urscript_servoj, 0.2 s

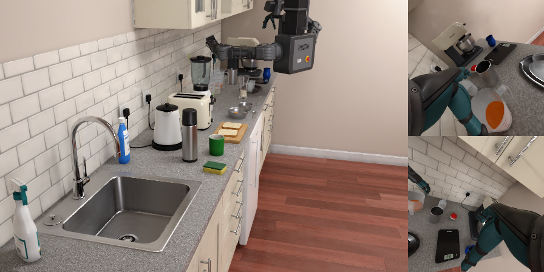R joints 131 66 -85 112 -85 98 -134, 444 -291 1399, 0 0 -100, 100 0 0, 96, tips 15 -12 123, 21 106 124, 4 106 125, -13 107 122. L joints 87 33 -80 69 108 -67 -39, 649 116 1122, 0 0 -100, -32 95 0, 96, tips 15 37 106, 21 -129 107, 4 -131 108, -12 -131 105. Torso joints 415. Base. Camera -1706 2607 1733, 67 -66 -35, -70 -71 0
servoj([2.2886, 1.1584, -1.4804, 1.9478, -1.4854, 1.7054, -2.3446]) # right
rq_move(0) # right
set_thumb([0.015, -0.012, 0.123]) # right
set_index([0.021, 0.106, 0.124]) # right
set_middle([0.004, 0.106, 0.125]) # right
set_ring([-0.013, 0.107, 0.122]) # right
servoj([1.5188, 0.5741, -1.4018, 1.2034, 1.8789, -1.1675, -0.6886]) # left
rq_move(0) # left
set_thumb([0.015, 0.037, 0.106]) # left
set_index([0.021, -0.129, 0.107]) # left
set_middle([0.004, -0.131, 0.108]) # left
set_ring([-0.012, -0.131, 0.105]) # left
set_torso([0.415])
set_base([0.000, 0.000, 0.0000])

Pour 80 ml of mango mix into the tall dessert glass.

rq_move(8) # right
set_thumb([0.049, 0.012, 0.125]) # right
set_index([0.022, 0.119, 0.118]) # right
set_middle([0.004, 0.114, 0.124]) # right
set_ring([-0.013, 0.110, 0.121]) # right
rq_move(2) # left
